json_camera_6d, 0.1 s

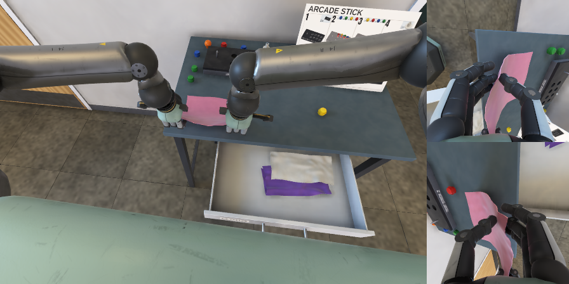R 81 -72 698, 5 10 99, -13 99 -9, 0, tips 0 -11 145, 23 15 146, 0 7 145, -23 14 146. L -123 -93 714, 6 11 99, 14 -99 10, 0, tips 0 10 145, 23 -14 146, 0 -7 145, -23 -14 146. Base. Head 8 60. Camera 1477, 0 -50 -87
{"right": {"position": [0.081, -0.072, 0.698], "rotation": [0.990, 0.127, -0.067, -0.133, 0.987, -0.094], "gripper": 0.000, "thumb": [0.000, -0.011, 0.145], "index": [0.023, 0.015, 0.146], "middle": [0.000, 0.007, 0.145], "ring": [-0.023, 0.014, 0.146]}, "left": {"position": [-0.123, -0.093, 0.714], "rotation": [-0.988, -0.130, 0.078, 0.137, -0.985, 0.104], "gripper": 0.000, "thumb": [0.000, 0.010, 0.145], "index": [0.023, -0.014, 0.146], "middle": [0.000, -0.007, 0.145], "ring": [-0.023, -0.014, 0.146]}, "base": [0.000, 0.000, 0.000], "head": [0.139, 1.045]}

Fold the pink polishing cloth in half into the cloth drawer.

{"right": {"position": [0.082, -0.084, 0.686], "rotation": [0.990, 0.127, -0.068, -0.137, 0.977, -0.161], "gripper": 0.000, "thumb": [0.000, -0.008, 0.144], "index": [0.023, 0.015, 0.146], "middle": [0.000, 0.003, 0.143], "ring": [-0.023, 0.014, 0.146]}, "left": {"position": [-0.122, -0.105, 0.702], "rotation": [-0.989, -0.131, 0.076, 0.142, -0.975, 0.171], "gripper": 0.000, "thumb": [0.000, 0.008, 0.144], "index": [0.023, -0.015, 0.146], "middle": [0.000, -0.004, 0.144], "ring": [-0.023, -0.014, 0.146]}, "base": [0.000, 0.000, 0.000], "head": [0.137, 1.042]}
